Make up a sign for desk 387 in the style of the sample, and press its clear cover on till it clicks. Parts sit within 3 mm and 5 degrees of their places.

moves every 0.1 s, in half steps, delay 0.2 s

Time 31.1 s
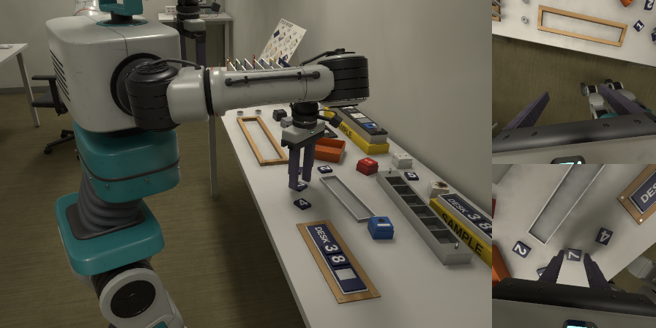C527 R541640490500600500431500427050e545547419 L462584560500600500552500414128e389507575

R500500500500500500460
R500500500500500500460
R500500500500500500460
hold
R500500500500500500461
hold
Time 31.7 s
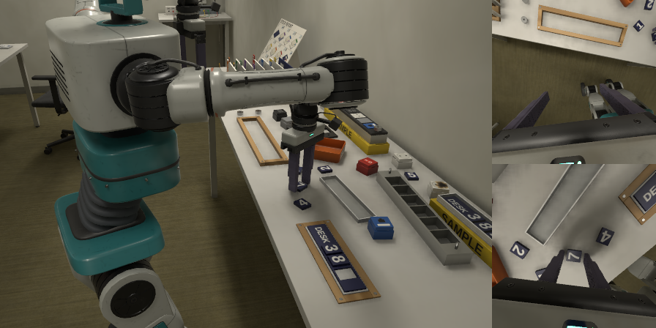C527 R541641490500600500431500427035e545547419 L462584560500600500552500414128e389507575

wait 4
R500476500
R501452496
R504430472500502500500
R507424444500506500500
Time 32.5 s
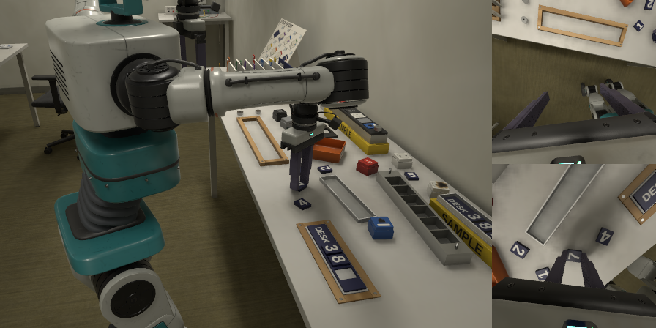C527 R541637490500600500431500427035e545545418 L462584560500600500552500414128e389507575

R512440412500514500500e494466410
R515466389498522501500e487476388
R518484377498528501500
R519492373498530501500
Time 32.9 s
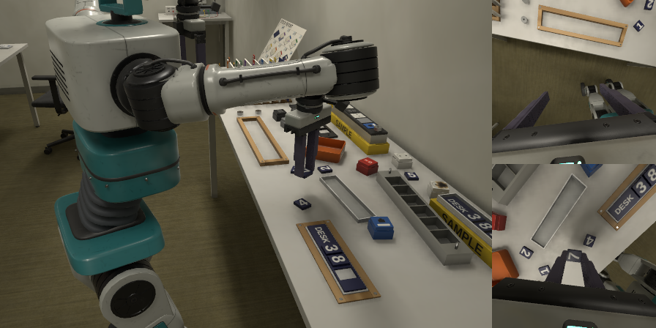C527 R543623475501600501426501433035e543538398 L462584560500600500552500414128e389507575

R519498373498530501500
R517502373498530500500
R517502373498528500500
R519504375498528501500
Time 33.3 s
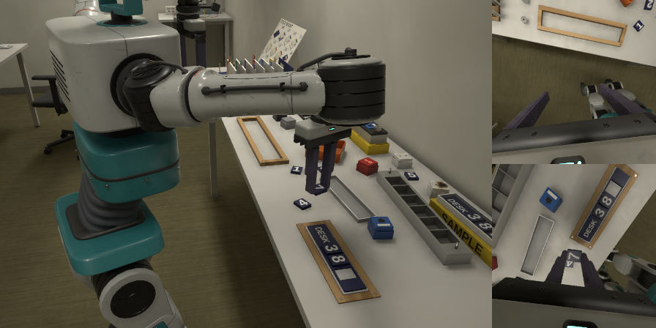C527 R548622448500600501413500451035e534541371 L462584560500600500552500414128e389507575

R519510375498528501500
R518518377498528500500
R518532387498522500500
R516548405498514500500
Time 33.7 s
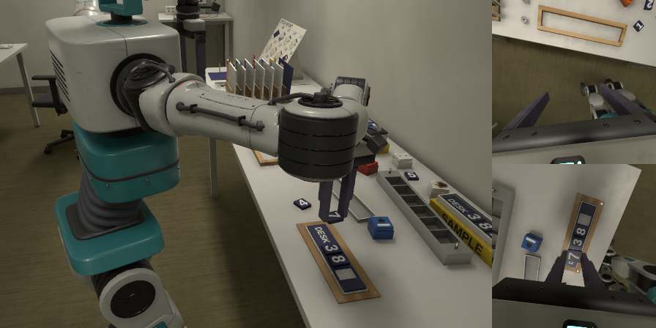C527 R551623420500600501404500471035e517549350 L462584560500600500552500414128e389507575

R509552443498508500500
R503546478
R501530496
R501512502
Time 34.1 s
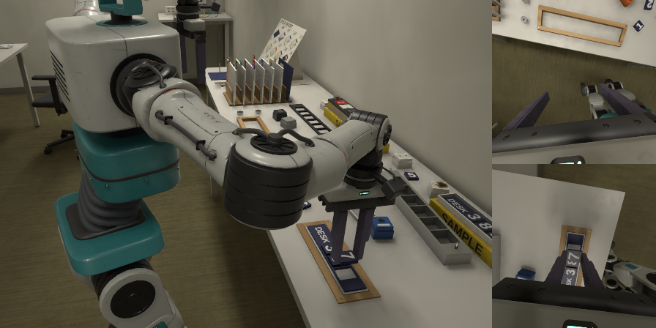C527 R554633404500600500402500480035e509553345 L462584559500600500552500414128e389507575

R502502500
R500500500
hold
hold
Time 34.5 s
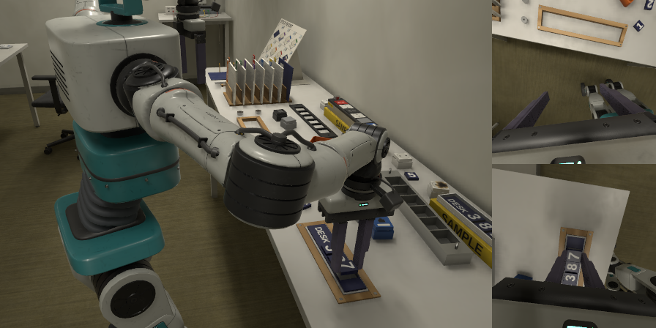C527 R554636404500600500402500480035e510553345 L462584560500600500552500414128e389507575

R500506500
R502510500
R502512500
R500510500
R498510500
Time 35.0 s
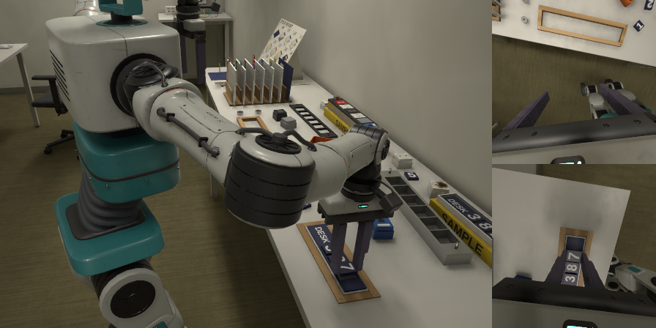C527 R554637404500600500402500480035e510553345 L462584560500600500552500414128e389507575

R500512500
hold
hold
R500502500
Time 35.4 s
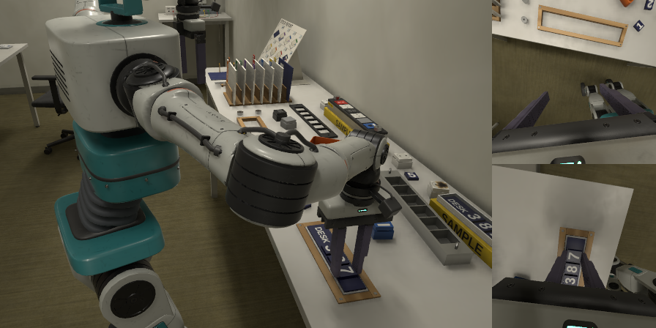C527 R554639404500600500402500480035e511553345 L462584560500600500552500414128e389507575

hold
R500502500500500500515
hold
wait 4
R500496500
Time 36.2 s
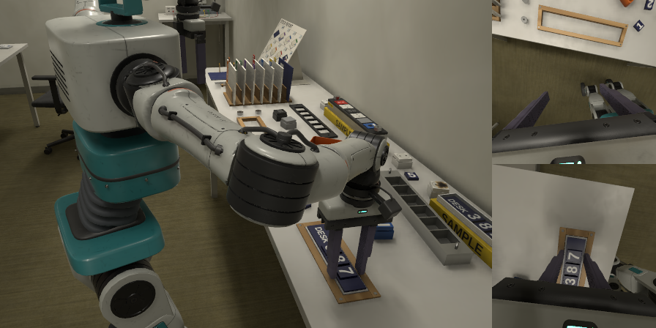C527 R554640404500600500402500480050e511553346 L462584560500600500552500414128e389507575

R500478500
R501454504
R506436528
R512430556500498500516
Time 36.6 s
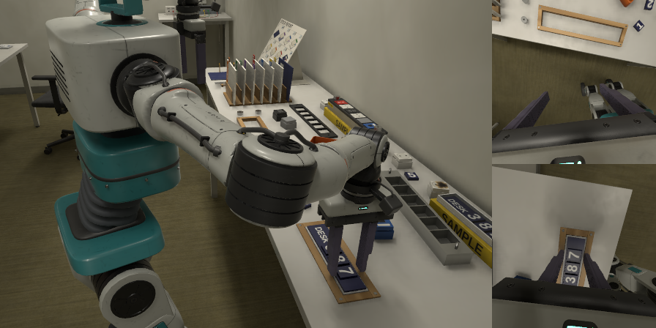C527 R554635404500600500402500480050e510553345 L462584560500600500552500414128e389507575

R521444587e565464554
R526466609500496500500e583452577
R528484619500496500500
R525492621500496500500
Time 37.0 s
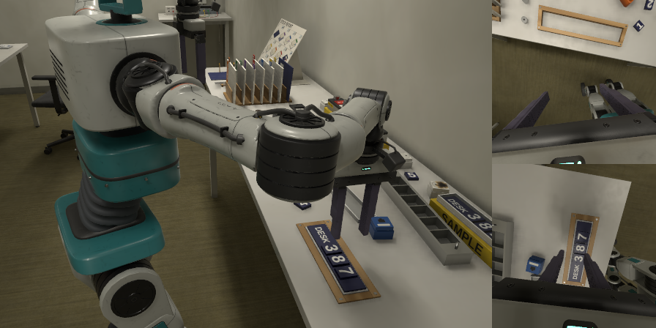C527 R558623422500600500402500478058e523546356 L462584560500600500552500414128e389507575

R525498621
R527502621502496500500
R527506621502496500500e546486613
R528510619502496499500e537492617
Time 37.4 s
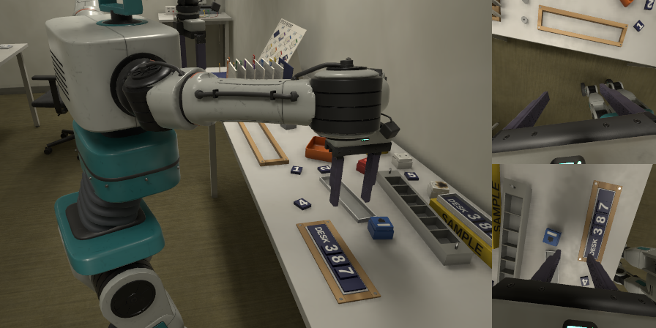C527 R564622448499600499403499476066e538540380 L462584560500600500552500414128e389507575

R525520613502496499500
R522530600502496499500
R516538565
R510538529
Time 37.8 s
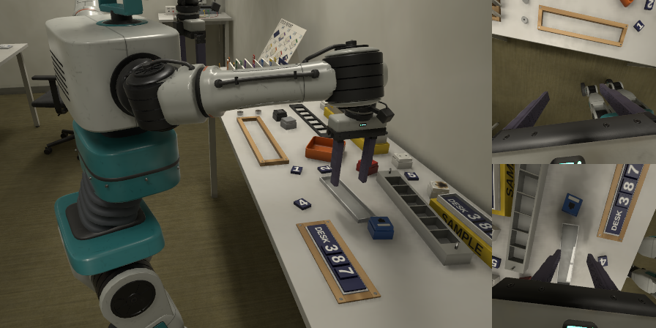C527 R569626473499600499404499473066e544541404 L462584560500600500552500414128e389507575

R505526505
R502512500
hold
hold
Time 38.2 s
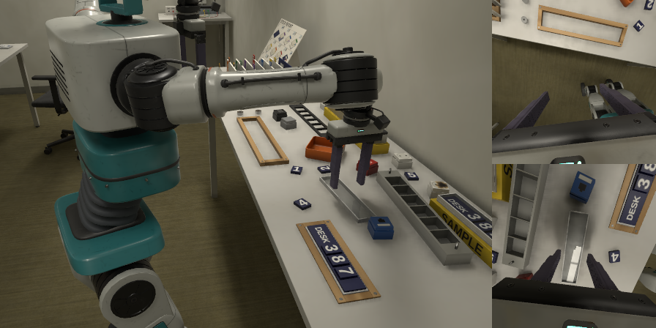C527 R570632477500600500404500473066e545544409 L462584559500600500552500414128e389507575

R500500498
hold
R500504500
R502518500
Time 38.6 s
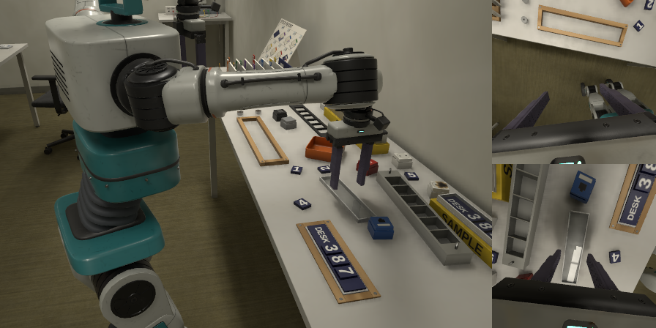C527 R570632476500600500404500473066e545544408 L462584560500600500552500414128e389507575

R502534500
R500542500
R500538500
R500522500
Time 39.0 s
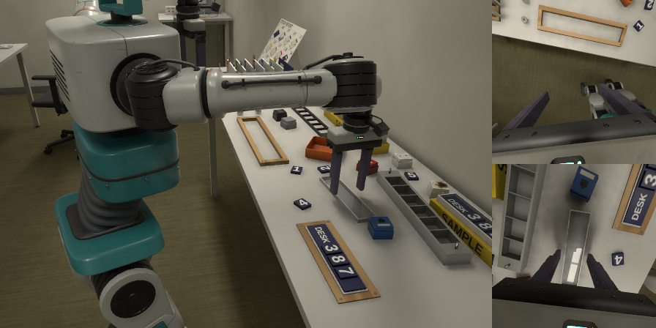C527 R571638476500600500404500473066e545547410 L462584560500600500552500414128e389507575

hold
hold
R500500498500500500460
R500500498500500500460
R500500500500500500460
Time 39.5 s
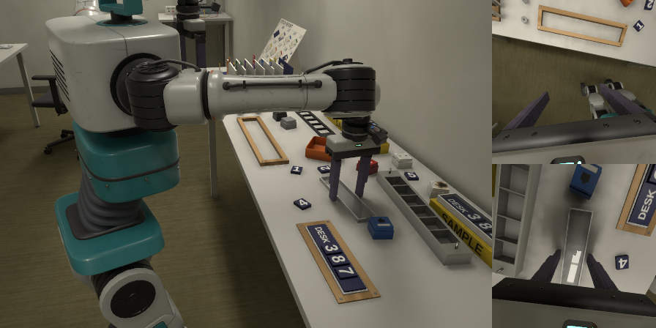C527 R571641476500600500404500473066e545548410 L462584560500600500552500414128e389507575

hold
hold
R500500500500500500460
R500500500500500500490
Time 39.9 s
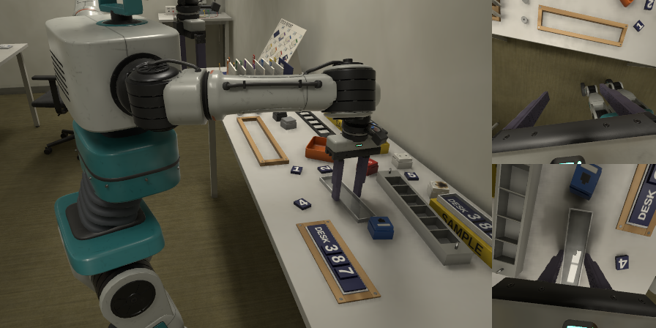C527 R571641476500600500404500473051e545548410 L462584560500600500552500414128e389507575

R500500500500500500490
R500500500500500500490
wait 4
R500478500
R499454498
R496428491
R491414475
R479426440498502500500e488454436
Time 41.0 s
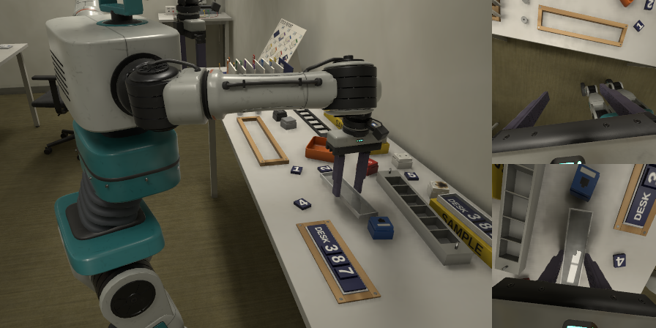C527 R570634476500600500404500473051e545544407 L462584560500600500552500414128e389507575

R468452406498504501500
R464476391500504502500
R463490387500504502500
R461498386500506502500
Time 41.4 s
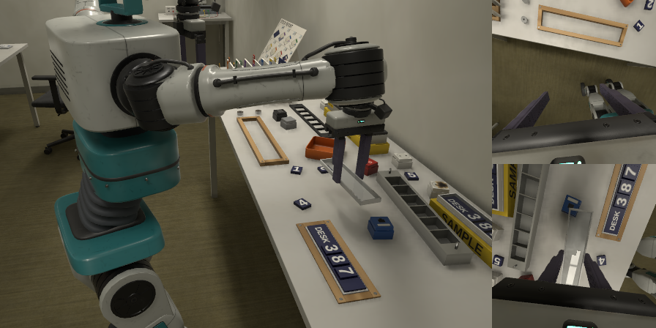C527 R565620461501600500403501474051e541538388 L462584560500600500552500414128e389507575

R461504386498506501500
R461512386498504501500
R462524391498504501500
R470546409
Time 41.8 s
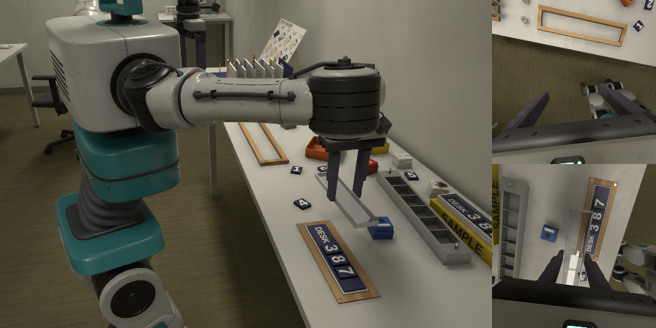C527 R557620436501600501402501478051e529543363 L462584560500600500552500414128e389507575

R478562433
R488560464
R496546489
R500526500
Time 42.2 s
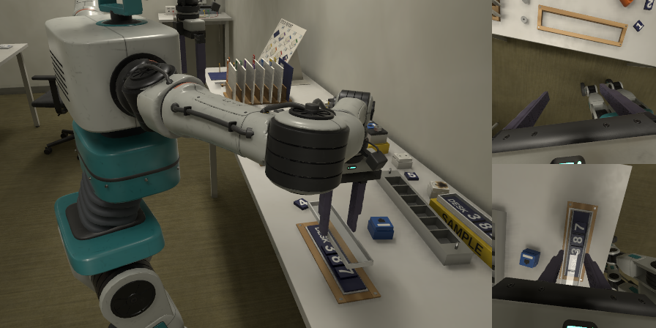C527 R551630419500600500402500480051e519549352 L462584559500600500552500414128e389507575

R500512502
R500504500
hold
hold
